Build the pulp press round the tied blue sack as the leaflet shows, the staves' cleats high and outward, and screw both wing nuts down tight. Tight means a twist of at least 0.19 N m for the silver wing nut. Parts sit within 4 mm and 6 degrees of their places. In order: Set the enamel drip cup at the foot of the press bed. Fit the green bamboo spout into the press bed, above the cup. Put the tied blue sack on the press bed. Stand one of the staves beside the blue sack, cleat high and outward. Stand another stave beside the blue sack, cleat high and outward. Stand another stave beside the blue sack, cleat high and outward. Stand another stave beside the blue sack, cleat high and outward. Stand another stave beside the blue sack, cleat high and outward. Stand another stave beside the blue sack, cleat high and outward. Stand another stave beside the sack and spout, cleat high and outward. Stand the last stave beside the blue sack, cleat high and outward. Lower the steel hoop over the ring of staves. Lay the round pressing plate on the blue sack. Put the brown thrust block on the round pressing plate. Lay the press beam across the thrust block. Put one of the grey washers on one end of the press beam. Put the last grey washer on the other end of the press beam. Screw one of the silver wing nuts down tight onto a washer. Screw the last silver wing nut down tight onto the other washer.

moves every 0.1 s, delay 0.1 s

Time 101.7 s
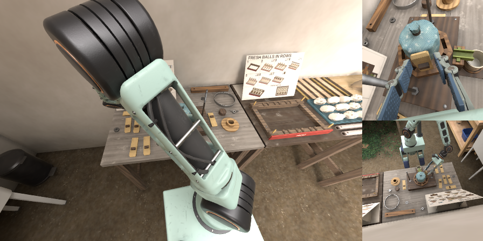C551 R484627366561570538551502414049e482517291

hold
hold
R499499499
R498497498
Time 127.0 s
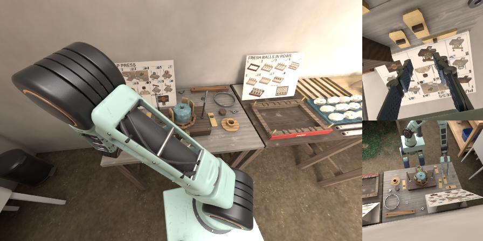C551 R434644365494546589400499494046e467528287

R498519494504496500500
R500511498502498501500
hold
hold
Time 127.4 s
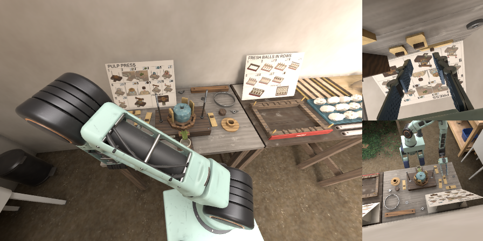C551 R433652363489540591401499488046e458538286

hold
hold
R500503500
R500506500500500499500
R500512500
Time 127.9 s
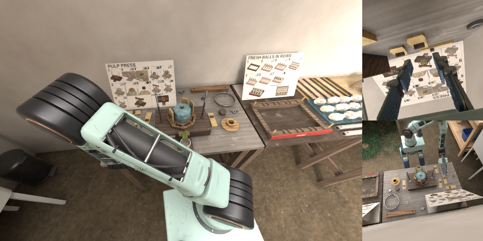C551 R433652363489540591401499488046e458539287

R500516500
R500516500
R500514500
R500510500
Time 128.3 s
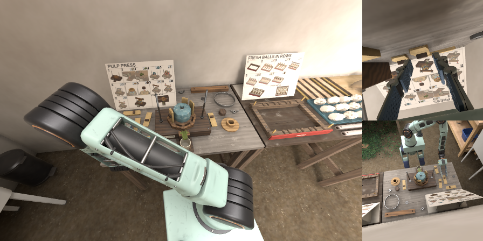C551 R433658363489540591401500488046e455544288

R500506500
hold
R500501500
R500500500500500500481
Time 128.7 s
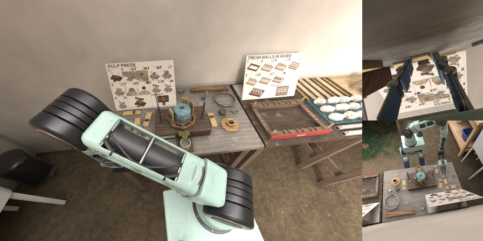C551 R433661363489540591401500488046e453547288

hold
hold
hold
hold
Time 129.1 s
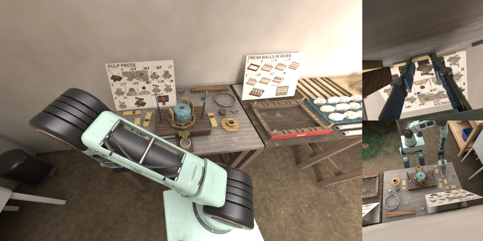C551 R433661363489540591401500488035e453547288

hold
R500497500500500500490
R500492500
R501485501499501501500
R501478502498502504500
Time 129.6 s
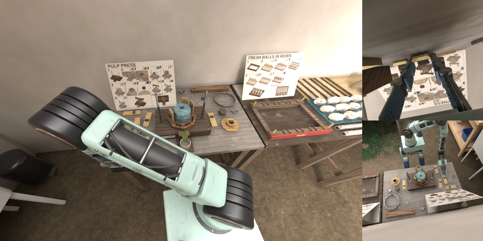C551 R433660363489540591401500488035e454545288

R503471504496506509500
R504466506495511514500
R506464509493517520500
R507466511491522525500
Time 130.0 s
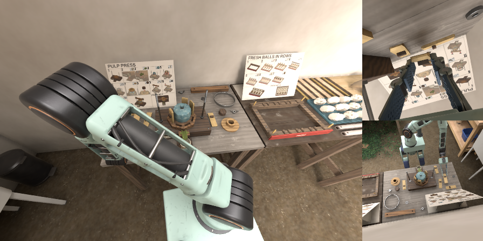C551 R434648365492544589401487497035e463533288

R508468513491526528500
R509469514491528529500
R509471514493530529500
R509472514494531528500
